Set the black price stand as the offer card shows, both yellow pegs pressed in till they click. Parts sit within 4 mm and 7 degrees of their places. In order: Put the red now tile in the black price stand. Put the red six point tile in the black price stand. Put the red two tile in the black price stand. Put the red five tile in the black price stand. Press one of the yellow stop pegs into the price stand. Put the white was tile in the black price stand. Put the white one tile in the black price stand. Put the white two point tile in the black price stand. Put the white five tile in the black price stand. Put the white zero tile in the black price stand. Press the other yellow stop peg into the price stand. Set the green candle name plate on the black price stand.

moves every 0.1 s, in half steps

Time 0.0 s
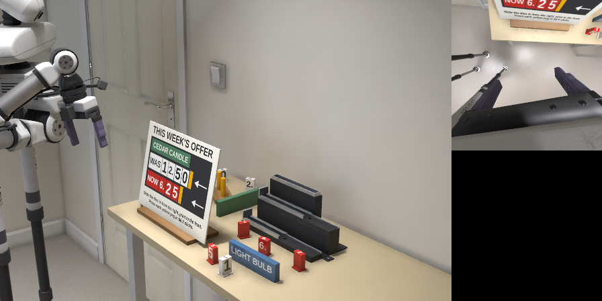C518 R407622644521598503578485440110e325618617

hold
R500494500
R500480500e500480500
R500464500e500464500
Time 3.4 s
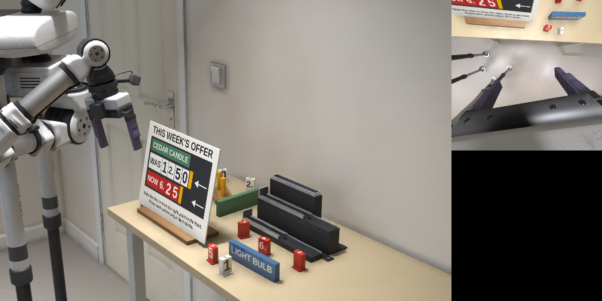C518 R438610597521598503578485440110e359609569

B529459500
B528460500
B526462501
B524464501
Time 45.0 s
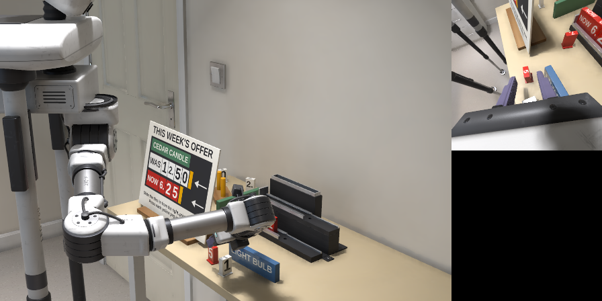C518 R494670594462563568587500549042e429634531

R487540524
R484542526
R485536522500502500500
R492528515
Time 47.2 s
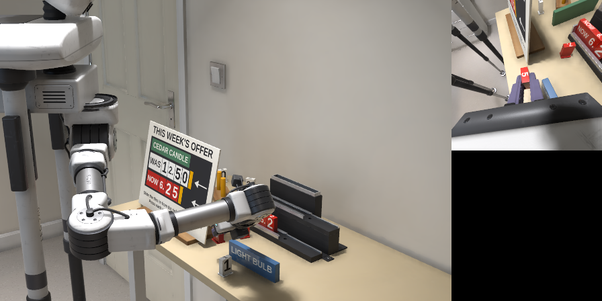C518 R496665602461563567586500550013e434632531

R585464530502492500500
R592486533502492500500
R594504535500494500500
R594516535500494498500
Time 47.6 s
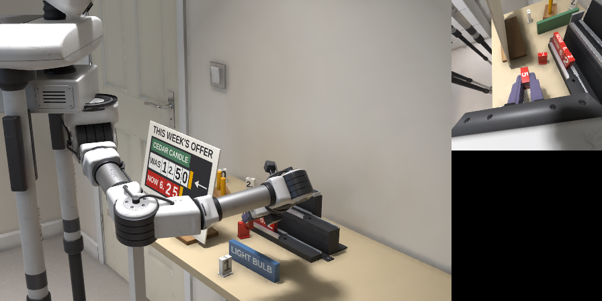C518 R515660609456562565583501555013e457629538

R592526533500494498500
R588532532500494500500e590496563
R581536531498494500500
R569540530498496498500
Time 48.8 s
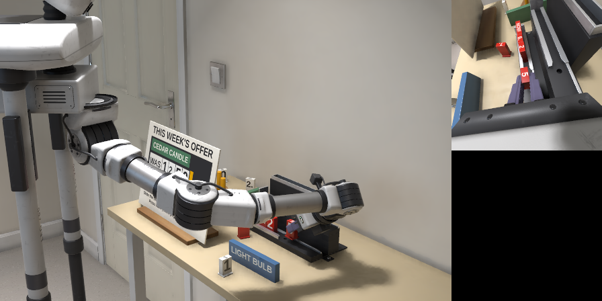C518 R542673620453563562580500560013e483630560

R490522513500498498500
R490520513
R492512511
R490506515
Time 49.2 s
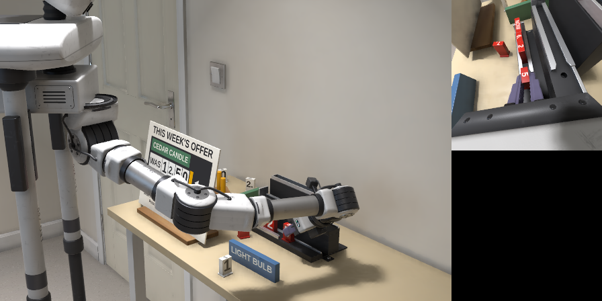C518 R540676623453563562579499561013e482633559

R488504516
R483504522
R480504526
R481504524
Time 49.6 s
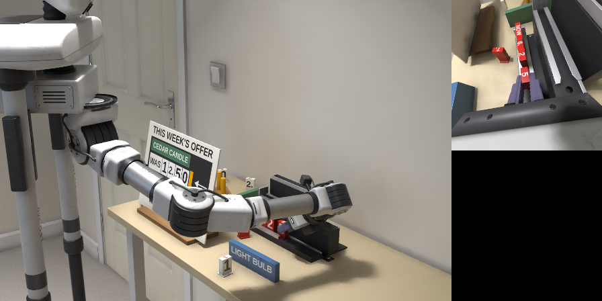C518 R537676628453563562579499561013e481634558

R485504518
R490504513
R492504511500500500510
R495504507498500500508
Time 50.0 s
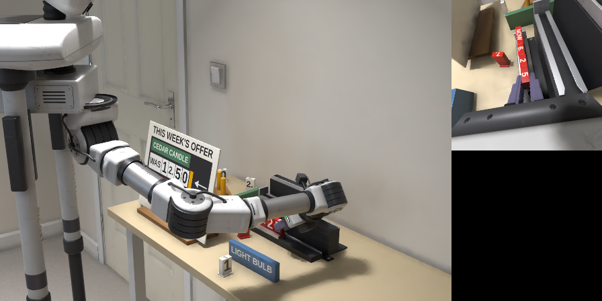C518 R535676631453563562579499561013e480634557

hold
hold
R498504502
hold
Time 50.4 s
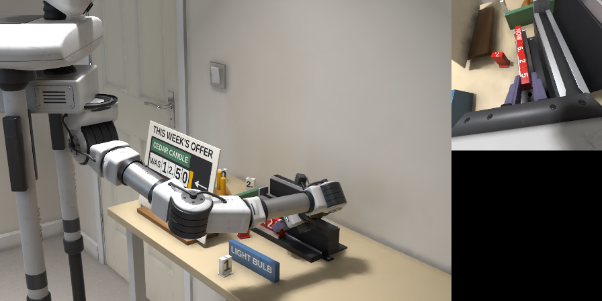C518 R534677631453564561579499561021e480634557

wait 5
R500500498
hold
hold
hold
R500480500
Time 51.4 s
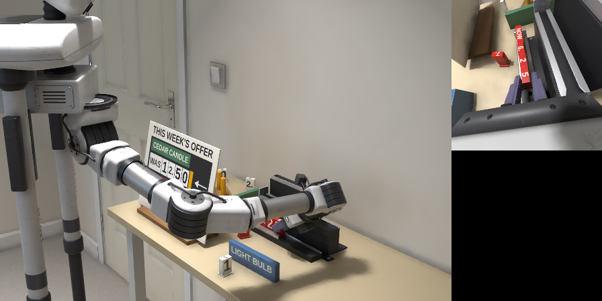C518 R534677631453564561579499561021e479634557

R500456500500500500523
R500434500
R500420500
R500408500e505452493
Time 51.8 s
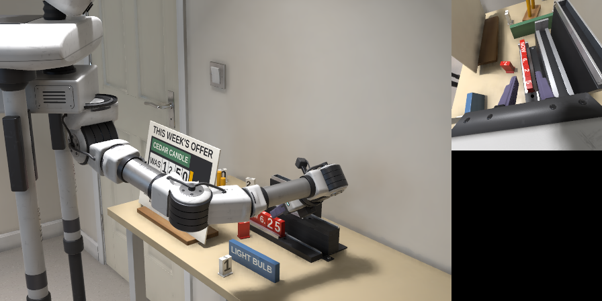C518 R534664631453564561579499561044e480628556

R503404505e508448497
R514414528e520456515
R524432558500502500500e538460535
R527458582498504500500
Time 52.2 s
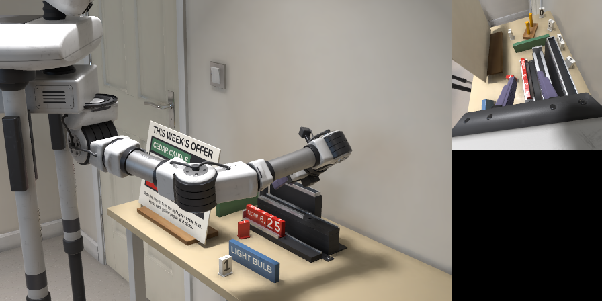C518 R537645637454564561579499561044e485618559

R521476596498504500500
R510490602498504498500
R496498602496504497500
R478506600496506497500
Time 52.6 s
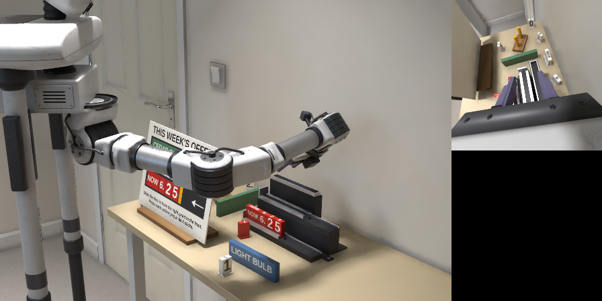C518 R540642656456565561581500559044e493615570

R463510594496506497500
R450516586498504498500
R439520578498504498500e503502506
R430524571498506498500e502498502
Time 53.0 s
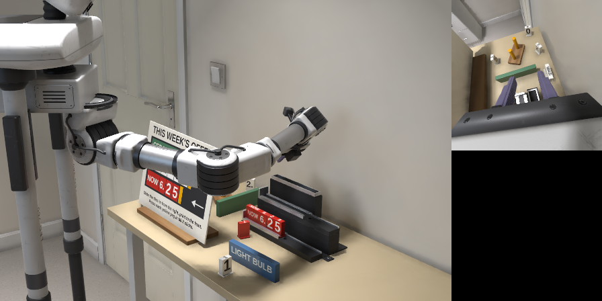C518 R529645678459568561583500556044e495616574

R421526562496506497500
R416530551496504497500
R415534543496504497500
R422538536498504500500
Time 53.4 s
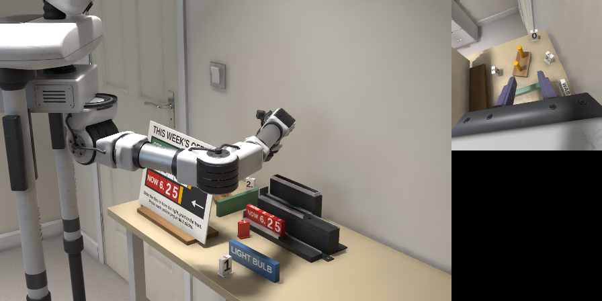C518 R514651689462570560585500553044e494616573

R434536527
R460522515500502500500
hold
hold
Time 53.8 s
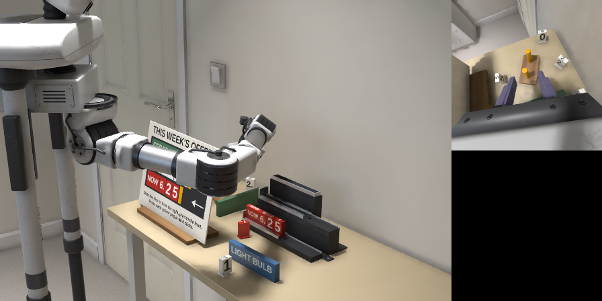C518 R502657694464571561586500551044e494617573

hold
Re502490502
hold
R500500502
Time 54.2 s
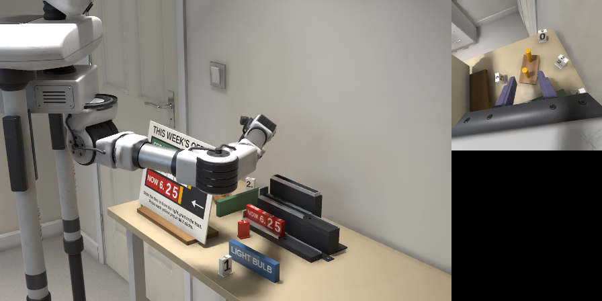C518 R502657694463571561586500551044e494616573

R500500502e503400508
Re500362512
Re496398516
Re495428520
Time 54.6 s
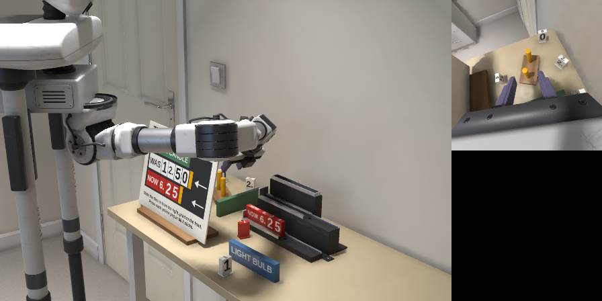C518 R502657694464571561586500551044e494596575

Re495430524
Re493434523
Re492440527
Re495460522
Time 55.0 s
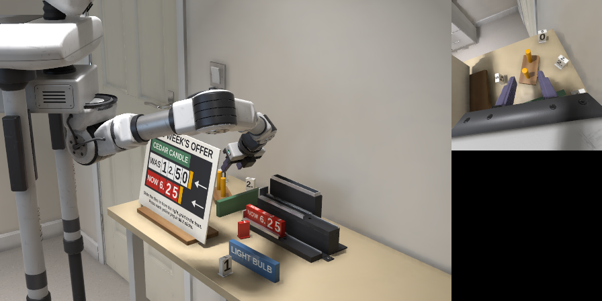C518 R502657694464571561586500551044e493581580

hold
hold
hold
R487516506
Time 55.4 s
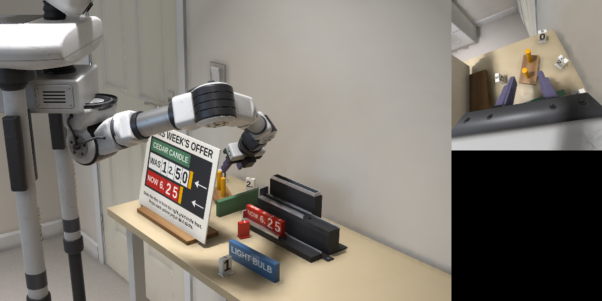C518 R502657694464571561586500551044e493579581

R478528511
R485520508
R496508501
hold
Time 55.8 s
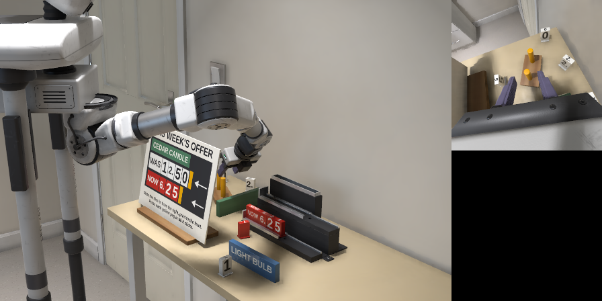C518 R499661696464571561586500551044e494581582

hold
R492516511
R487534522
R484538526
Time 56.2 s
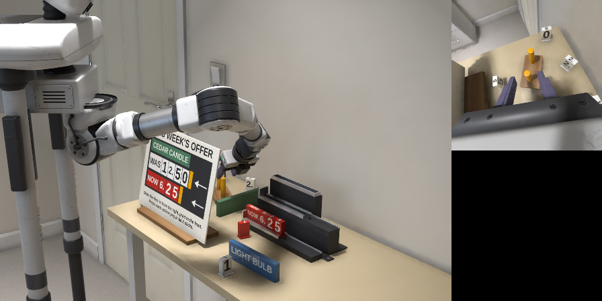C518 R497665698464571561586500552044e495583585

R489534523
R492524515
R497514506
R500506502
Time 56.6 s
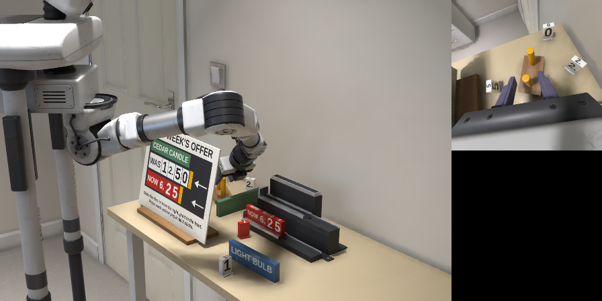C518 R496670701464571561586500552044e498586588

hold
hold
R500500500500500500460
R500500500500500500460
R500500500500500500460
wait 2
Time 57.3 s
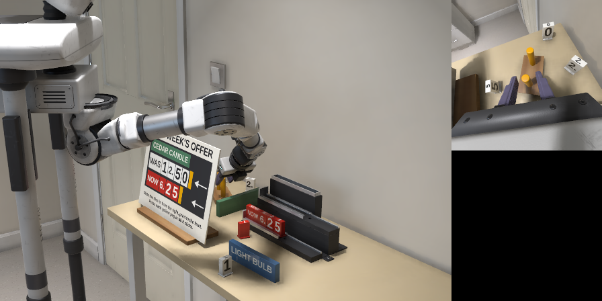C518 R496670702464571561586500552037e498586588

R500500500500500500470
hold
hold
R500496500
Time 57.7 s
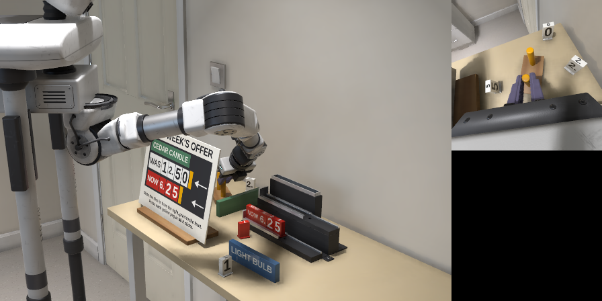C518 R496670702464571561586500552014e498586588

R500480500
R503460496e489470494
R511444479
R522438461e476484456
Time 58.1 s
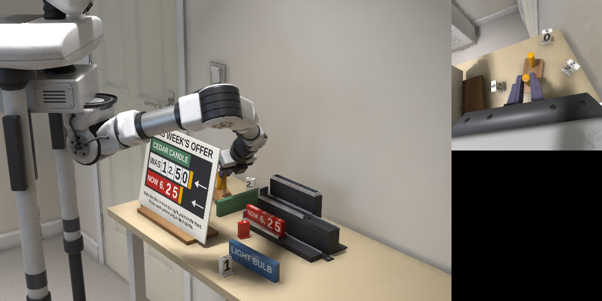C518 R497663700464571561586500551014e495581586

R534440442500498500500e472502438
R542446429e470504437
R547450424500496502500
R547456420e473520444
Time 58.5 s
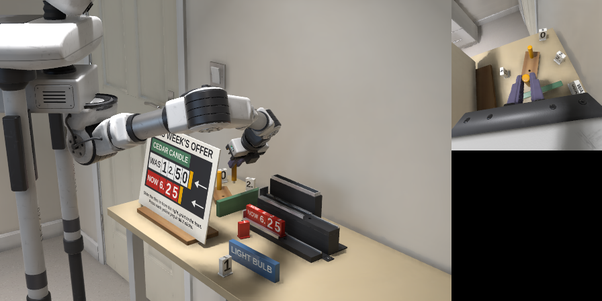C518 R505650685463571560585500553014e489580573

R550462418500496500500
R550466416500494500500
R550470414
R550476414500496500500
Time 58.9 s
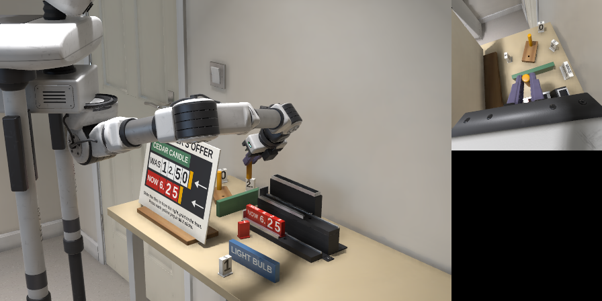C518 R516642667461571559584500555014e483584563

R552482412500496500500e485508478
R552486412500496500500e488506484
R552492412500496500500e492510487
R552500412500496500500e499516492
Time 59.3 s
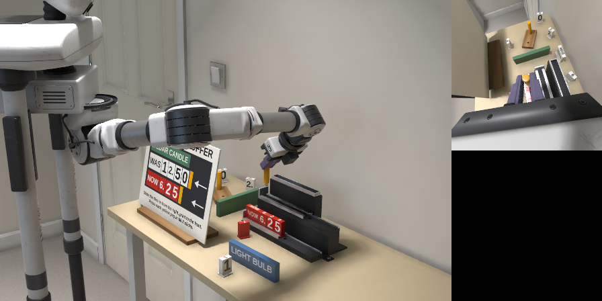C518 R528639647460571558582500557014e480586558

R550514412500496500500e503522494
R548530416500496500500e506528497
R540552427500496500500
R530572444
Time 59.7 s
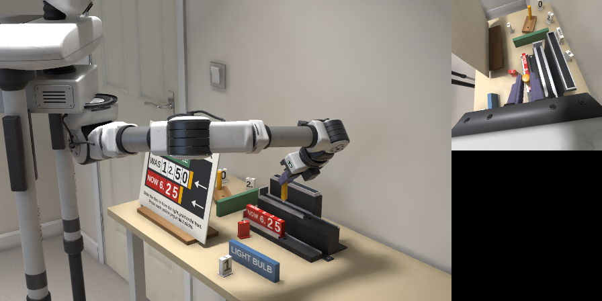C518 R537643630458571557581500559014e481592557

R516582468498498500500
R504580488498498500500
R496568499e510530503
R495552505e506518503
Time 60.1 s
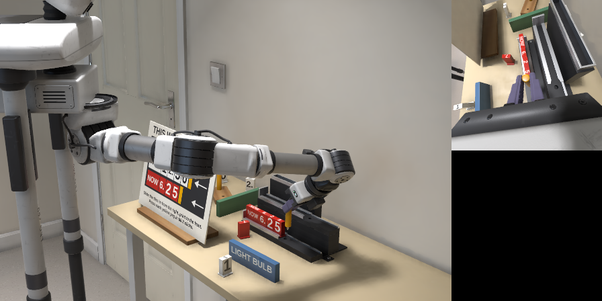C518 R540662624457571556579500561014e483602557

R497528506
hold
hold
hold
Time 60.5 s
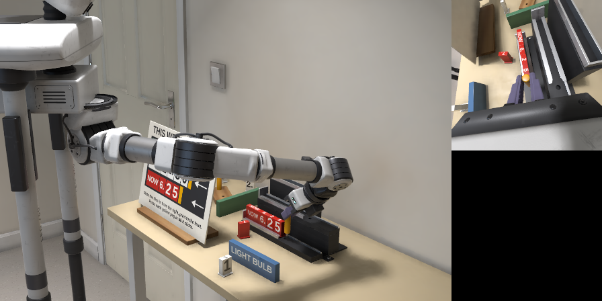C518 R539665625457571556580500561014e483603558

R495506503
R491514505500498498500
R494516503
R498514502
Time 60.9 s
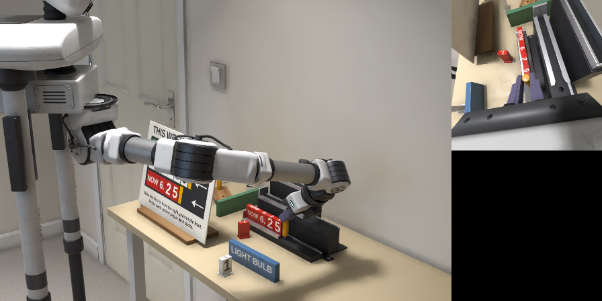C518 R538668626457571556579499561014e483604557

R500514500
R500520500
R500526500
R500532500
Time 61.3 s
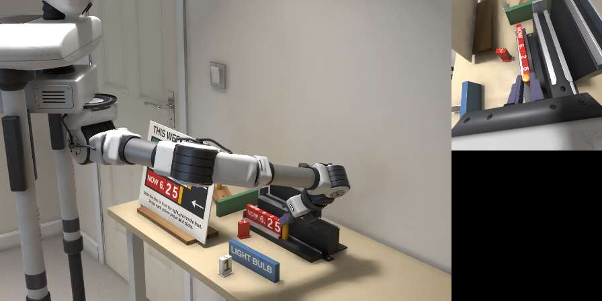C518 R538671626457571556579499561014e483606557

R500526500
hold
hold
R500512500
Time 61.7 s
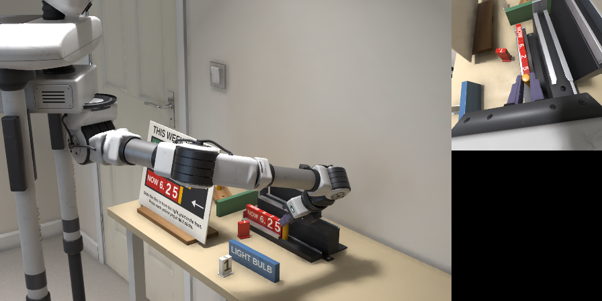C518 R538671626457570557579499561014e484607557

R500504500496500499510
R500500500
R500500500498500498500
hold
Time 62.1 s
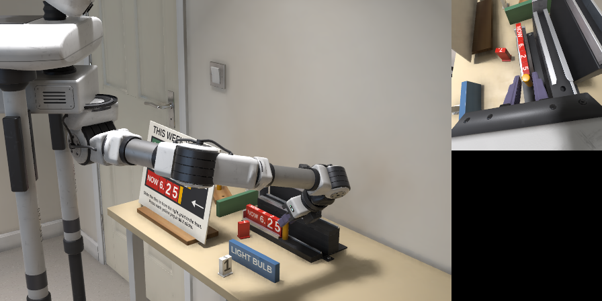C518 R538671626457571556579499561024e483606557

R500500500
hold
hold
hold
R500478500
